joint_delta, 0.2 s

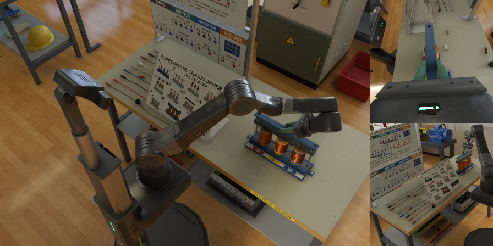R joints 42 61 38 35 112 51, 538 -350 202, 0 72 -70, 100 1 0, 27. Torso joints 528. Base. Camera -432 -712 1437, 45 45 -77, 66 -75 -5

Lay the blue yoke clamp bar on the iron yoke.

R500507506497489493473 B500500500
